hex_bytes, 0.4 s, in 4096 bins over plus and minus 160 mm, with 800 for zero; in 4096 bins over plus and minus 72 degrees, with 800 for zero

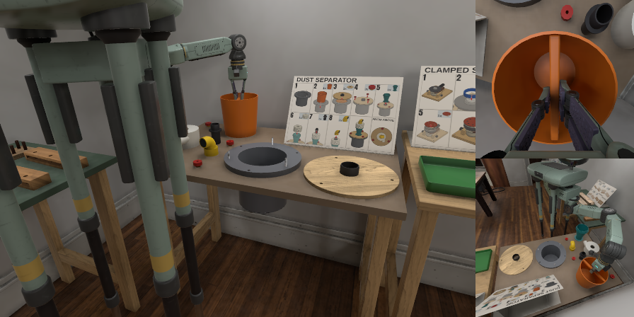R -6 271 1333, 0 100 0, -100 0 8, 13. Base. Camera 437, -2 40 92, 100 5 0

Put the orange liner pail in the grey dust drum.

80080078E8008017F2FFE800800800
